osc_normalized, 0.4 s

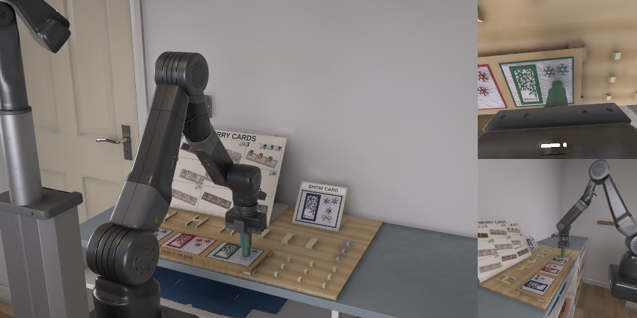R 495 -79 36, 0 0 -100, 0 -100 0, 0. Base. Camera -761 -711 756, 85 44 -30, 46 -89 -2

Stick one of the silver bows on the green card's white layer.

[0.065, -0.143, 0.118, 0.000, 0.004, 0.000, 0.27, 0.000, 0.000, 0.000]
